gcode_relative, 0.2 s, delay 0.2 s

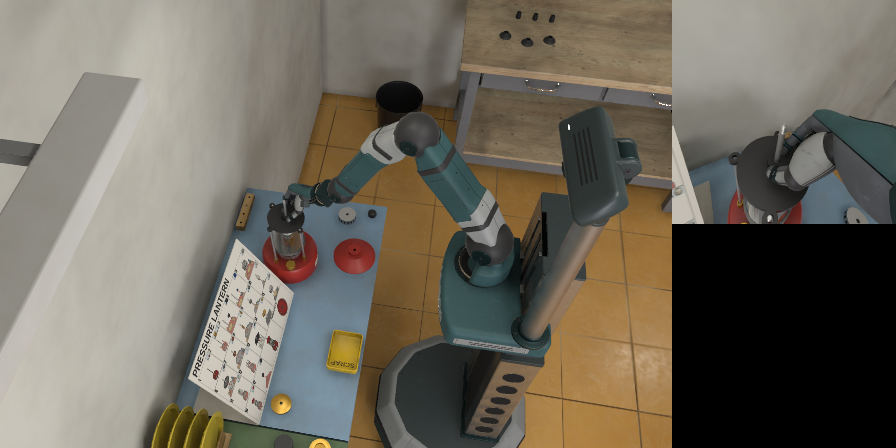R 606 -155 254, 41 31 -86, 59 -81 0, 11, tips 16 28 124, 15 64 125, 7 44 63. Base. Camera 280 920 1763, 10 -57 -81, -99 -16 0

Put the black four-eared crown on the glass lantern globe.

G91 G1 X-0.2 Y-0.2 Z-1.0 A-0.9 B1.4 C1.3 S0.0
